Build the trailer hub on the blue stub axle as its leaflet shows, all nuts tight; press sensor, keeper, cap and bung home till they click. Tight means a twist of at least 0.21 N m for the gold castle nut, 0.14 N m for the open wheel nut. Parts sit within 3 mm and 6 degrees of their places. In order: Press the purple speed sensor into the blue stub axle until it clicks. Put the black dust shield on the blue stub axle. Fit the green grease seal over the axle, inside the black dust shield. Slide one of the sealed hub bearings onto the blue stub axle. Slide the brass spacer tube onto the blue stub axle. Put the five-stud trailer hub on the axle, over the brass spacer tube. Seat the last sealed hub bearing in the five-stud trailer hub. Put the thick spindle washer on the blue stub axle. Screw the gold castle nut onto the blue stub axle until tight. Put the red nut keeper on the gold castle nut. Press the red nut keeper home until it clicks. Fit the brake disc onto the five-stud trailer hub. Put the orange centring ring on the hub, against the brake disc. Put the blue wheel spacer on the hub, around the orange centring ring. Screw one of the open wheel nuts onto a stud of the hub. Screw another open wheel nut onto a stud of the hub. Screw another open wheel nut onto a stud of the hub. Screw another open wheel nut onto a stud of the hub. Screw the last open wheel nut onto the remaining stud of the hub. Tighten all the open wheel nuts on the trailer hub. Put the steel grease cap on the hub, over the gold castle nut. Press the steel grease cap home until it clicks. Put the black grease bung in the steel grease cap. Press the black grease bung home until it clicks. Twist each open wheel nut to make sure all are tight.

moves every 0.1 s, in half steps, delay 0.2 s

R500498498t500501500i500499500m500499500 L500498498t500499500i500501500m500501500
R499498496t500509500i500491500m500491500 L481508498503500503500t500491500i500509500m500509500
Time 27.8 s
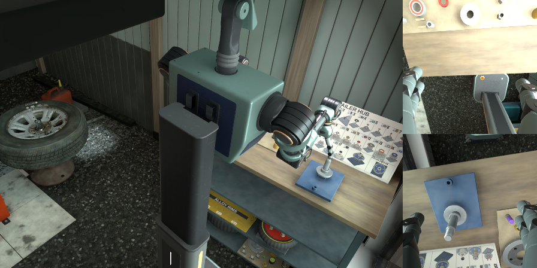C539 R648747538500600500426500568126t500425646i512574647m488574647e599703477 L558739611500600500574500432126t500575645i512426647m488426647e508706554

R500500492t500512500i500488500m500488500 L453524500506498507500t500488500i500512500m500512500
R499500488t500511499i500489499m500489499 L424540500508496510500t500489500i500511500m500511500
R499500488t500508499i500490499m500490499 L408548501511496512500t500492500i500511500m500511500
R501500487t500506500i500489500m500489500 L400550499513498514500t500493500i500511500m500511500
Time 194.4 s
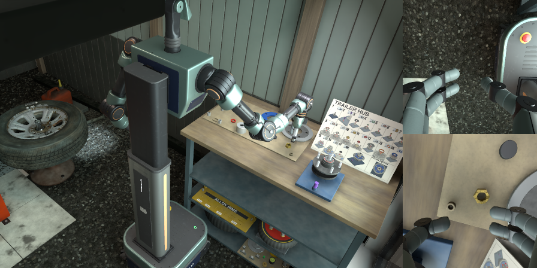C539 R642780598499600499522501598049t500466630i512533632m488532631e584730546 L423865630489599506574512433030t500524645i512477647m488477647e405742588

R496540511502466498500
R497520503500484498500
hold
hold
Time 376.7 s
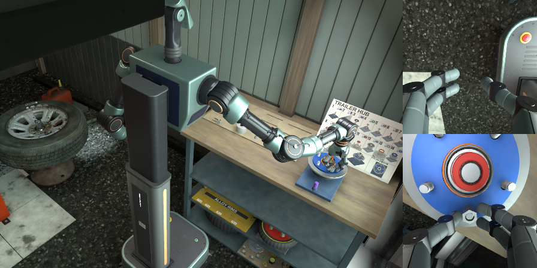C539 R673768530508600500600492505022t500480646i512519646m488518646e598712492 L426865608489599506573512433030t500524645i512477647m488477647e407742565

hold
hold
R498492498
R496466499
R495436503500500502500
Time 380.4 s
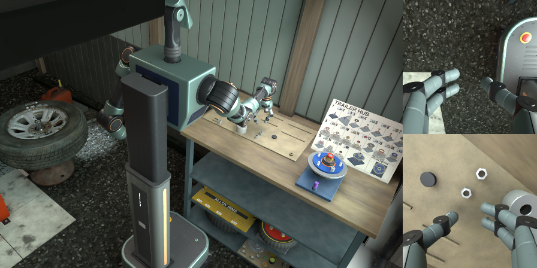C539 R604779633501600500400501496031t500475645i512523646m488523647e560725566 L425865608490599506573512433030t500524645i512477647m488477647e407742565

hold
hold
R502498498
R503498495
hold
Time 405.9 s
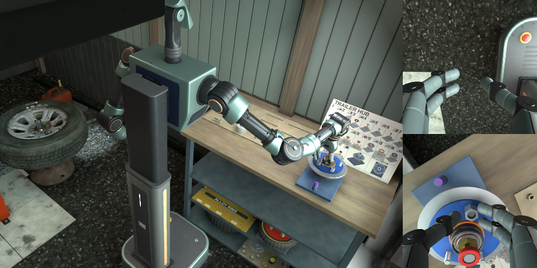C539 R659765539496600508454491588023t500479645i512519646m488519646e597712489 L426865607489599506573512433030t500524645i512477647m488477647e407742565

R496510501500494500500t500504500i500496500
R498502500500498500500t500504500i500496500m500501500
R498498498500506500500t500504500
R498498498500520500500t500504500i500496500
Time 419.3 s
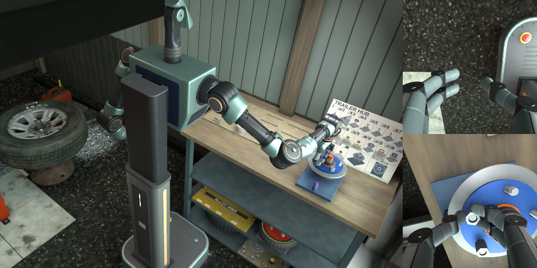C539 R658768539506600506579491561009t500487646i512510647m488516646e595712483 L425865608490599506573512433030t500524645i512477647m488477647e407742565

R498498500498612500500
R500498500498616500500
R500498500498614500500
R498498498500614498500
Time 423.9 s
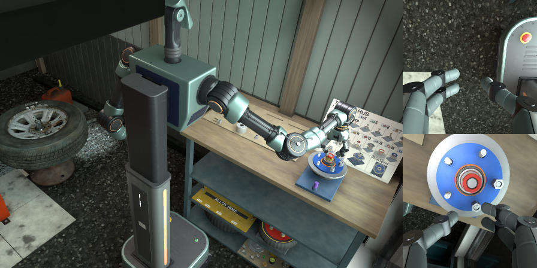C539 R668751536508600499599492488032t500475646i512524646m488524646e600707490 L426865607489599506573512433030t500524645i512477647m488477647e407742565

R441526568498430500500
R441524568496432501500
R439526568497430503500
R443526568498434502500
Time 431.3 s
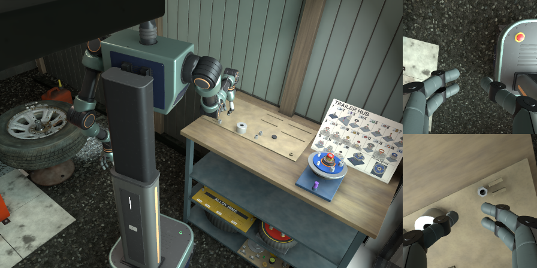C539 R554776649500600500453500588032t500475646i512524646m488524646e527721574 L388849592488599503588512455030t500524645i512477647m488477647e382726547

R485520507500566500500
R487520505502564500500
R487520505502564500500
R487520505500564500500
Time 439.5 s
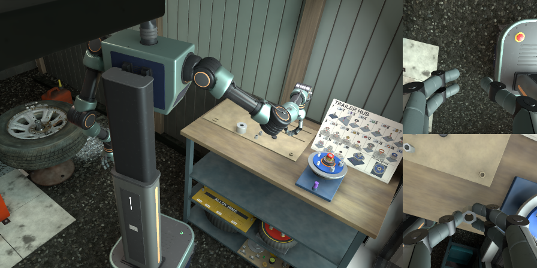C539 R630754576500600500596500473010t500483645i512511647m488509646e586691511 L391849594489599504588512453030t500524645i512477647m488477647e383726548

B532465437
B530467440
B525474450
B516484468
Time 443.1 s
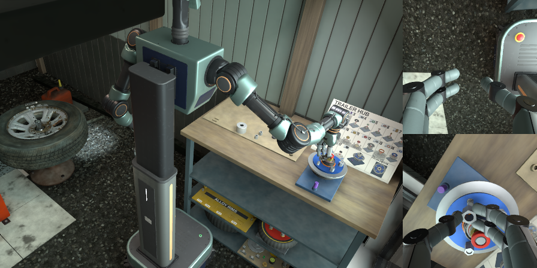C539 R660759540500600500486500599010t500483645i512511647m488509646e600695489 L432849615489599506574512433030t500524645i512477647m488477647e413726573

R500502498500430500500
R500502500500430500500
R498502500500430498500
R496502501500430498500
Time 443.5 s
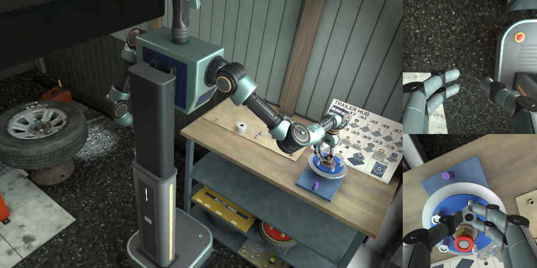C539 R660760540499600500439500579010t500483645i512511647m488509647e599696489 L432849615489599506574512433030t500524645i512477647m488477647e413726573

R496502499500434500500
R498502500500440500500
R498502500500454500500
R498500500500472500500
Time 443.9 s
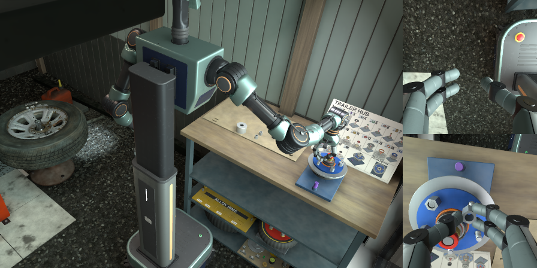C539 R660761540500600500409500541010t500483645i512511647m488509647e599697489 L432849615489599506574512433030t500524645i512477647m488477647e413726573

hold
hold
hold
hold
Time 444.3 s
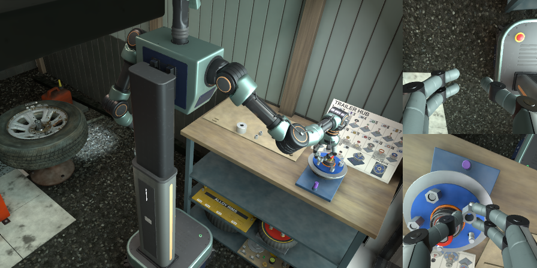C539 R660762540500600500403500525010t500483645i512511647m488509647e599697490 L432849615489599506574512433030t500524645i512477647m488477647e413726573

R496496501
hold
R496496501
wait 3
R494508501503500503500
R490518502505500505500
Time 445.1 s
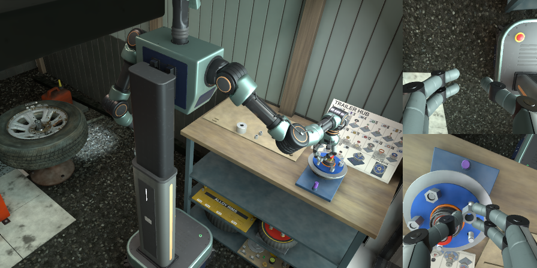C539 R660761540500600500403500525010t500483645i512511647m488509647e599697490 L432849615489599506574512433030t500524645i512477647m488477647e413726573

R492524502
R496526499
R498516498
R498504500
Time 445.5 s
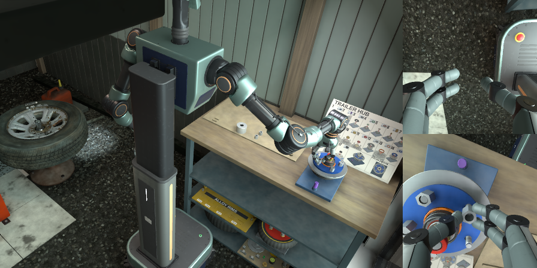C539 R659766540497600502403497525010t500483645i512511647m488509647e598699491 L432849615489599506574512433030t500524645i512477647m488477647e413726573

hold
hold
R502500498501528506500t500509496m500495497
R505498495503558512500t500510496i500492497m500494497
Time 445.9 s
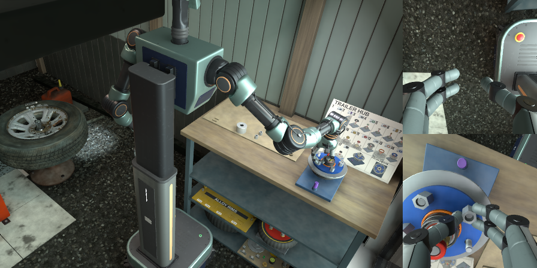C539 R659767540498600502403497525010t500483645i512511647m488509647e598700491 L431849615490599506574512433030t500524645i512477647m488477647e413726573

R503498495504584509500
R501498494503598503500i500490496m500492497
R499496494500608500500t500508497
R497496495498610500500
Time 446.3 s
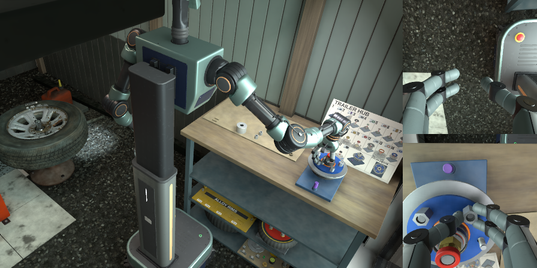C539 R660767540493600506424491564009t500485644i512512647m488510646e599699492 L432849615490599506574512433030t500524645i512477647m488477647e413726573

R497498495500610500500
R495498495500610500500
R495498495500610500500
R493498497498610500500
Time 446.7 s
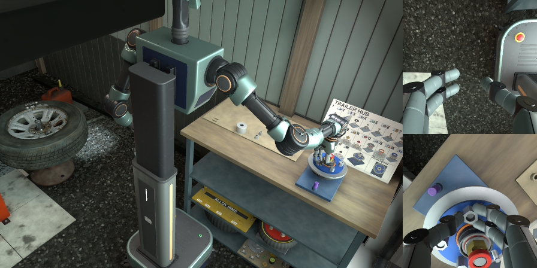C539 R659767540500600509492491599009t500485644i512512647m488510647e598696487 L432849615489599506574512433030t500524645i512477647m488477647e413726573

R493498497498608500500
R494498499500608500500
R494498499500610500500
R494498499500612500500
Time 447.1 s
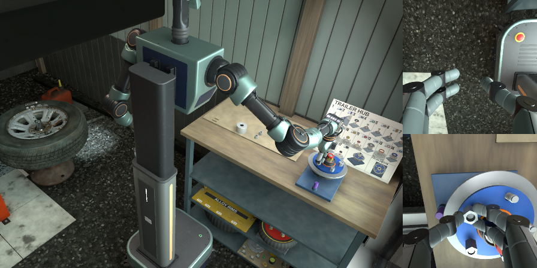C539 R659767540506600506564491576009t500485644i512512647m488510647e597695484 L432849615489599506574512433030t500524645i512477647m488477647e413726573

R494498501500614500500
R494498501498616500500
R495498503498618500500
R497498503500622500500
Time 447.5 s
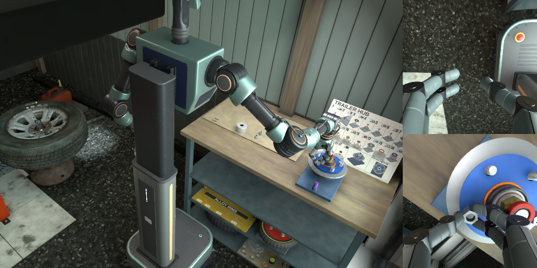C539 R659767540509600500599491507009t500485644i512512647m488510647e596697485 L432849615489599506574512433030t500524645i512477647m488477647e413726573

R497498503500620500500
R499498504500620500500
R499498504500622500500
R501498504500622500500
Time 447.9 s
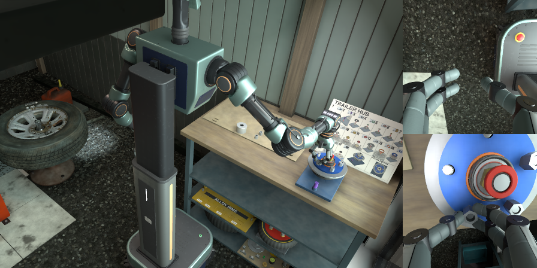C539 R659767540505600494570492429009t500485644i512512647m488510647e596702491 L432849615489599506574512433030t500524645i512477647m488477647e413726573

R500498502500620500500
R502498502500620500500
R502498502498612500500
R502498502498578498500
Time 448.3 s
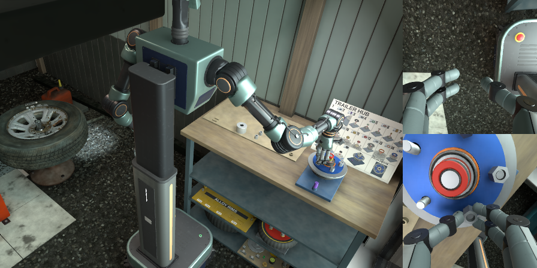C539 R659767540498600492491492401009t500485644i512512647m488510647e597704497 L432849615489599506574512433030t500524645i512477647m488477647e413726573

R500498502500532498500
hold
hold
R498496502t500506498i500491497
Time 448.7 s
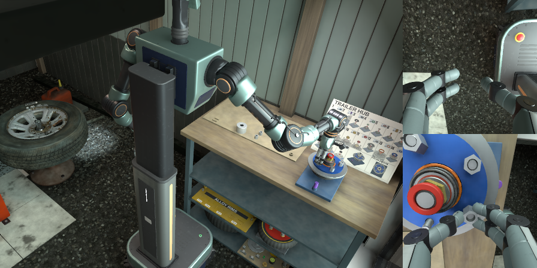C539 R659767540495600493448491415009t500485644i512512647m488510647e598704499 L431849615490599506574512433030t500524645i512477647m488477647e413726573

R497494503500494500500t500502499i500497499m500497499
R497488503500476500500t500499500i500501500m500501500
R497484503500454500500t500498500i500502500m500502500
R497484503500424500500t500497500i500502500m500503500
R496488501502402498500t500496500i500503499m500503499
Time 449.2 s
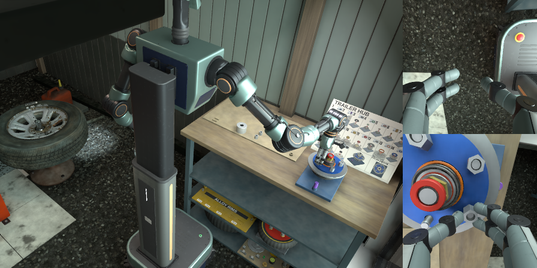C539 R659767541495600492458491410012t500483644i512514647m488512647e598704498 L432849615489599506574512433030t500524645i512477647m488477647e413726573

R496494501502392500500t500499500m500503499
R495498497500388500500t500501500
R495498497500390500500t500501500i500503500m500505500
R495498497500392500500t500499501
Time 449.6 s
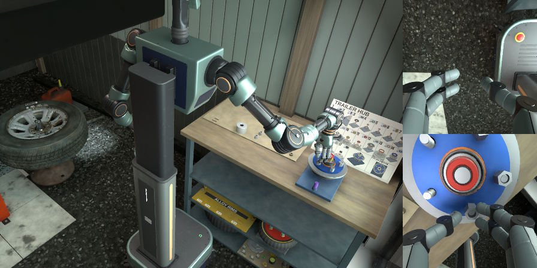C539 R659765541502600492526491404018t500481644i512517647m488515646e597703495 L431849615489599506574512433030t500524645i512477647m488477647e413726573

R495498497500388500500
R495498497500388500500
R495498497500390500500
R497498497500390500500
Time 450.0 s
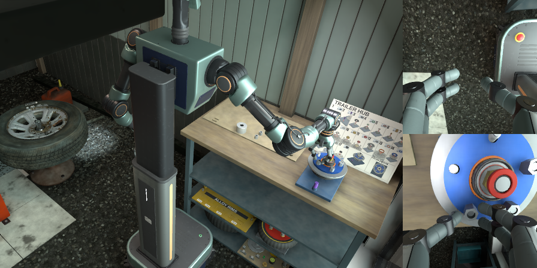C539 R659765541507600495587491451022t500480645i512519647m488519646e597700490 L432849615489599506574512433030t500524645i512477647m488477647e413726573

R499498496500388500500
R499496496502388500500
R499498496500390502500
R502498498500392500500
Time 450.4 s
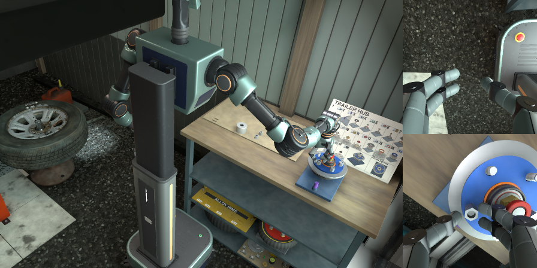C539 R659765540509600502595491529022t500480645i512519647m488519646e597696485 L431849615489599506574512433030t500524645i512477647m488477647e413726573

R502498500500392500500
R502498498500392500500
R502498498500394500500
R502496500500394500500
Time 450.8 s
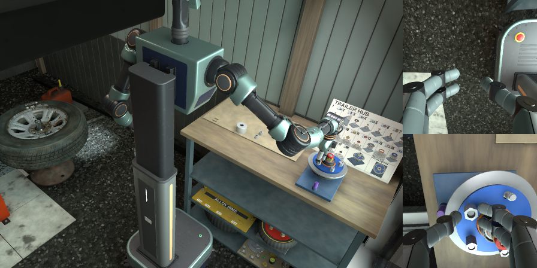C539 R659765539505600507548491587022t500480645i512519647m488519646e598693483 L432849615489599506574512433030t500524645i512477647m488477647e413726573

R500498500500392500500
R500498502500392500500
R500498502500426500500
R498498500500468500500
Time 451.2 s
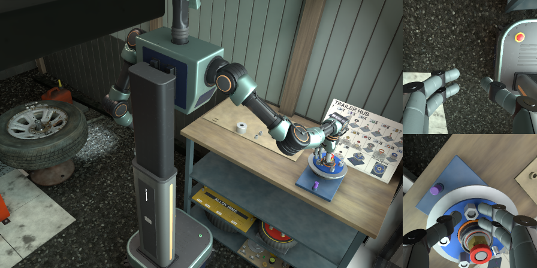C539 R659765539498600509473491596022t500480645i512519647m488519646e598694486 L432849615489599506574512433030t500524645i512477647m488477647e413726573

hold
hold
R496504499500494498500t500502500i500497500m500498500
R496512499500488498500t500505500i500495500m500496500
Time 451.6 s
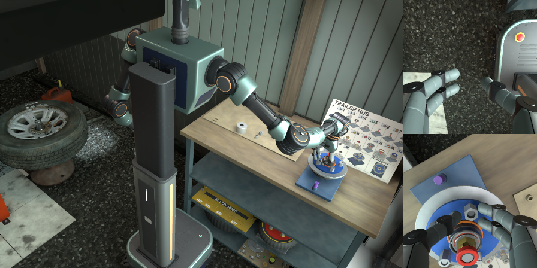C539 R660765539496600508451491587022t500480645i512519647m488519646e599696488 L432849615489599506574512433030t500524645i512477647m488477647e413726573

R496510499i500495500
Rt500505500i500495500m500501500
R498500498500506500500t500505500i500495500
R498498498500518500500t500502500i500495500
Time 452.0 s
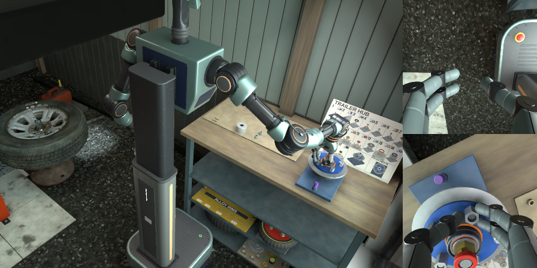C539 R659767539496600508447491584015t500484645i512515647m488517647e598697488 L432849615489599506574512433030t500524645i512477647m488477647e413726573

R496498499500552500500t500502499i500498499m500497500
R496498499500584500500t500506497i500495497m500493498
R496498499500600500500t500506497
R496498501500604500500
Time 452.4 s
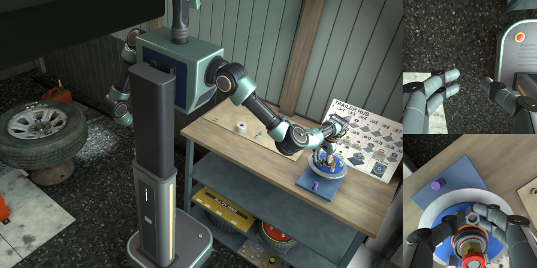C539 R659767539498600508471491595012t500486646i512513647m488518647e598697487 L432849615489599506574512433030t500524645i512477647m488477647e413726573

R496496501500606500500t500506498i500494498
R496496501500604500500t500507497m500494499
R496496501500608500500t500509496i500492497m500493498
R496496501500610500500
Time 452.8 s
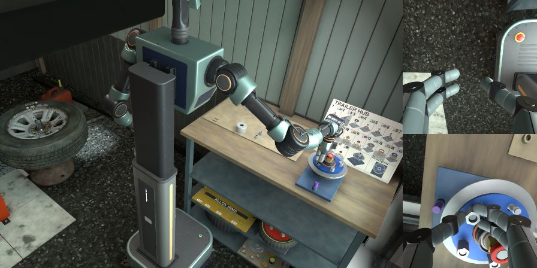C539 R658768539504600508543492590011t500487645i512513646m488517646e597695484 L431849615489599506574512433030t500524645i512477647m488477647e413726573

R498498500500612500500m500493498
R498496500500616498500
R498496500498616500500
R500498500498616500500
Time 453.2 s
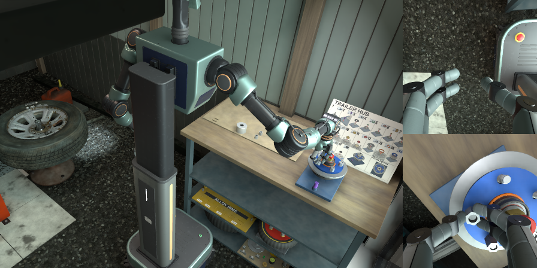C539 R658768540508600503594491533010t500487645i512512646m488516646e596696484 L431849615489599506574512433030t500524645i512477647m488477647e413726573

R500498500500616500500
R500496500500616500500
R500496498500616500500
R500498498498618500500
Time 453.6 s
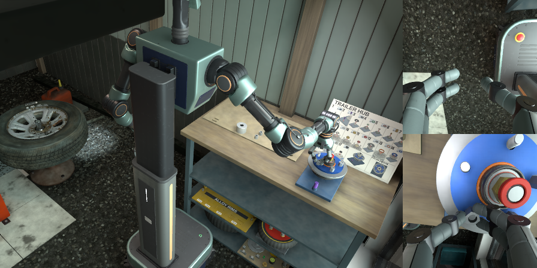C539 R659768541507600496588492452010t500487645i512512646m488516646e596700489 L432849615489599506574512433030t500524645i512477647m488477647e413726573

R500496498498616500500
R500496498498616500500
R497496497500616500500
R497496497500616500500
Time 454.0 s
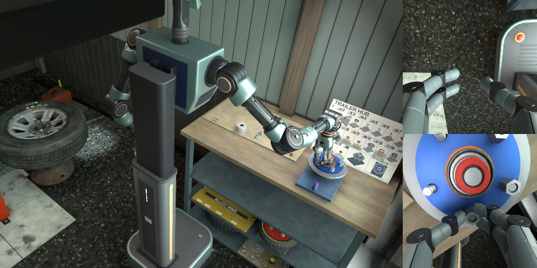C539 R659768541502600492523491403010t500487645i512512646m488515646e597704495 L432849615489599506574512433030t500524645i512477647m488477647e413726573

R497496497500598500500
R495496497498558502500
hold
R494496499500502500500
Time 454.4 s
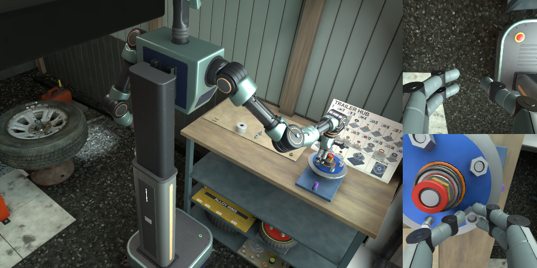C539 R660768541496600493451492413010t500486645i512511646m488515646e598704498 L432849615489599506574512433030t500524645i512477647m488477647e413726573

hold
hold
Rt500506498i500496499m500496499
R491494498500496500500t500501500i500499500m500499500
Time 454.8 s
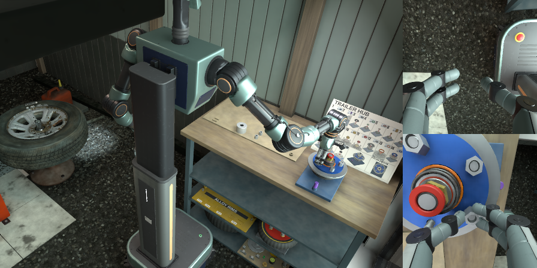C539 R660768540495600493448492415010t500486645i512511646m488515646e598704498 L432849615489599506574512433030t500524645i512477647m488477647e413726573

R489488498500478500500t500499500i500501500m500501500
R490484500500454502500t500498500i500503500m500503500
R492484502500424502500t500498499i500504500m500504500
R494490501500402500500t500498499i500503499
R496496501500392500500t500498499m500501500
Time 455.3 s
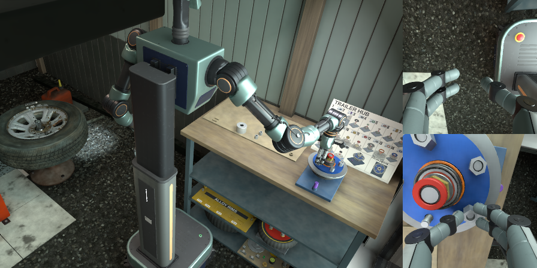C539 R659766540496600492462492408014t500483646i512513647m488516646e598703497 L432849615489599506574512433030t500524645i512477647m488477647e413726573

R496498499500390500500t500498500i500503500
R495498497500388500500i500503500m500501500
R493498497500390500500t500499501i500503501
R493496497500390500500
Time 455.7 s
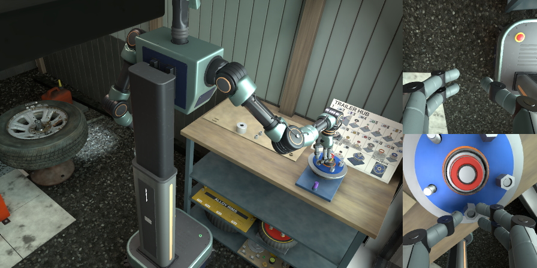C539 R659765541502600492535491407019t500481645i512516646m488519646e597702494 L431849615489599506574512433030t500524645i512477647m488477647e413726573

R495496497500390500500t500499500
R497496497502390500500
R497498497502390500500
R499498496500388500500
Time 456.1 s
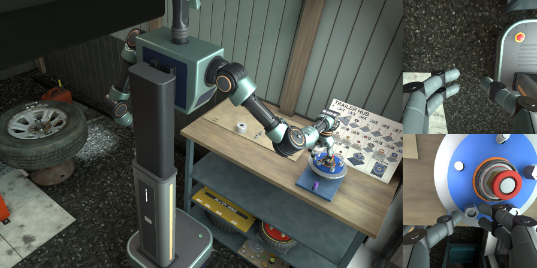C539 R658765540508600496591491460022t500480646i512519647m488520646e597699488 L432849615489599506574512433030t500524645i512477647m488477647e413726573

R499498496500388500500
R499498496500390500500
R501498496500392500500
R500498498500390500500
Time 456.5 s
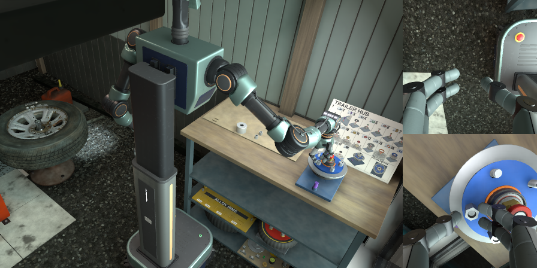C539 R658765539508600503592491538023t500479645i512519647m488520646e597694483 L432849615489599506574512433030t500524645i512477647m488477647e413726573

R502498500500394500500
R502496500500394500500
R502498500500396500500
R500498500500394500500
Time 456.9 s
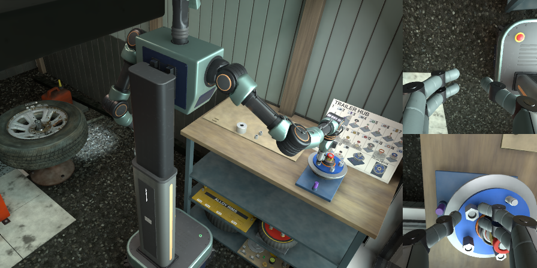C539 R659765539504600508539491592023t500479645i512519647m488519646e598693483 L432849615489599506574512433030t500524645i512477647m488477647e413726573

R500498502500398500500
R500496500500424500500
R498498500500466500500
hold
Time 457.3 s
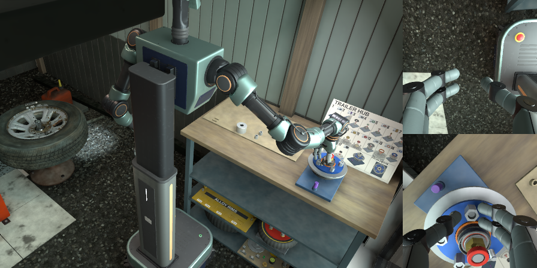C539 R659765539497600508466491593023t500479645i512519647m488519646e598695487 L432849615489599506574512433030t500524645i512477647m488477647e413726573

hold
R498504500500486498500t500501500i500498500m500499500
R498512502500476500500t500504500i500495500m500496500
R498510502500480500500i500495500
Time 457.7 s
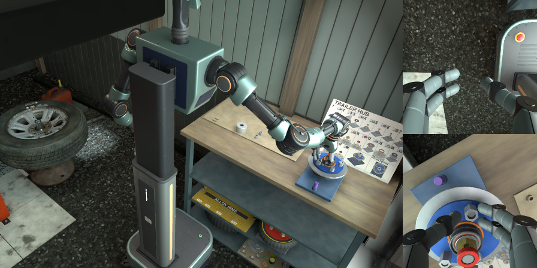C539 R659765539496600508452491587023t500479645i512519647m488519646e599696488 L432849615489599506574512433030t500524645i512477647m488477647e413726573

R498504502500494500500t500504500i500495500m500496500
R498498498500506498500t500504500i500495500m500496500
R498498498500520500500t500504500i500500499m500495500
R495498497500552500500t500501500i500498499m500499500
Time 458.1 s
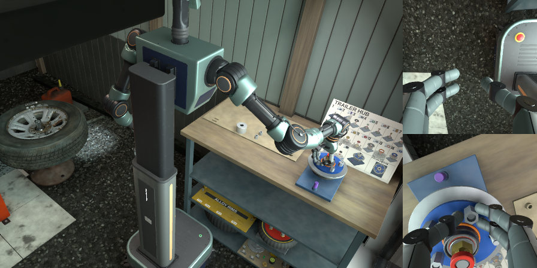C539 R660768540495600507442491581015t500483645i512515647m488516646e598698490 L432849615489599506574512433030t500524645i512477647m488477647e413726573

R495498497500586500500t500503498i500495498m500497498
R493498497500604500500t500507496i500492497m500494497
R494496499500606500500t500510496i500491497m500491497
R496496499500606500500m500492497
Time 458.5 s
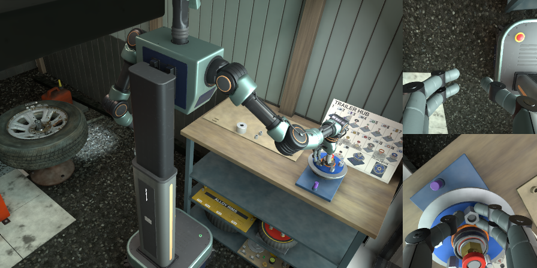C539 R659768539498600508473491596013t500485645i512514647m488515647e598697487 L432849615489599506574512433030t500524645i512477647m488477647e413726573

R496496499500608500500t500508497
R494496501500608500500t500508497m500492497
R496496501500610500500i500492497
R496496501500610500500
